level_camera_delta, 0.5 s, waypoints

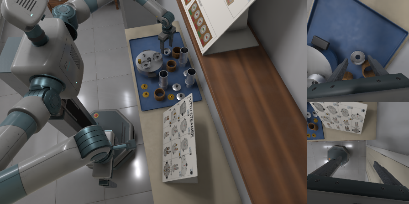R -163 735 142, 0 100 0, 1 0 -100, 128. L 56 1139 1041, 0 100 0, 68 0 73, 79. Base. Camera 1209, -3 88 47, 100 4 0

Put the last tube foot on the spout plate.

R500500500 L500540499501500500500 B500500500
